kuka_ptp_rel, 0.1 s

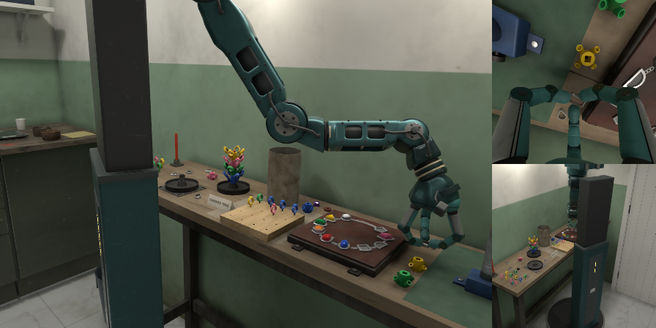R joints 35 26 67 -28 -64 -133, 465 -322 883, 0 0 -100, -25 97 0, 18, tips 0 -15 135, 16 9 138, -16 9 138. Torso joints 791. Base. Camera -209 -783 1254, 43 86 -27, 90 -44 3

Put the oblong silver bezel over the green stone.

PTP_REL {A1 -0.82, A2 -3.66, A3 6.88, A4 0.85, A5 -2.47, A6 -2.07}
GRIP(3.6)
